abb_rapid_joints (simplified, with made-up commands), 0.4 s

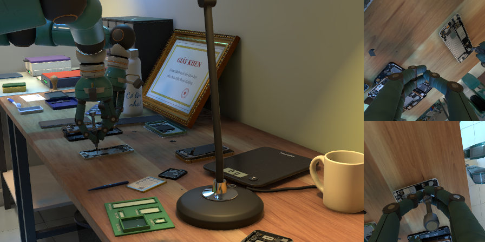R joints 122 52 -99 99 99 -69 -94, 509 -89 58, 0 0 -100, -96 27 0, 3, tips 0 -9 145, 12 9 146, -12 13 145. L joints 108 31 -73 51 -78 94 -95, 580 46 55, -29 -12 -95, -70 -65 29, 0, tips 0 6 145, 12 -4 146, -12 -3 146. Torso joints 381. Base. Camera 172 -1256 391, 43 87 -25, 90 -45 -2
T_ROB_R: MoveAbsJ [121.7,51.9,-98.6,99.2,99.1,-69.5,-93.8], v10, fine, tool0;
T_ROB_R: g_MoveTo 3.0;
T_ROB_R: Set_thumb [0.0,-9.3,145.0];
T_ROB_R: Set_index [11.5,8.8,145.8];
T_ROB_R: Set_middle [-11.5,12.9,145.4];
T_ROB_L: MoveAbsJ [107.9,31.3,-73.1,51.0,-77.8,93.9,-95.1], v10, fine, tool0;
T_ROB_L: g_MoveTo 0.0;
T_ROB_L: Set_thumb [0.0,5.7,145.1];
T_ROB_L: Set_index [11.5,-3.9,146.2];
T_ROB_L: Set_middle [-11.5,-3.2,146.3];
Set_torso [381.0];
Set_base [0.0,0.0,0.0];

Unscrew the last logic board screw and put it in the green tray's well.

T_ROB_R: MoveAbsJ [119.7,51.4,-96.3,98.4,97.9,-70.9,-138.4], v30, fine, tool0;
T_ROB_R: g_MoveTo 0.0;
T_ROB_R: Set_thumb [0.0,11.4,134.0];
T_ROB_R: Set_index [11.5,-0.3,141.8];
T_ROB_R: Set_middle [-11.5,-10.0,134.4];
T_ROB_L: MoveAbsJ [107.7,31.1,-73.2,50.6,-77.8,93.8,-95.3], v10, fine, tool0;
T_ROB_L: Set_thumb [0.0,3.9,144.4];
T_ROB_L: Set_index [11.5,-2.4,145.4];
T_ROB_L: Set_middle [-11.5,-1.6,145.9];
Set_base [0.2,0.0,0.0];
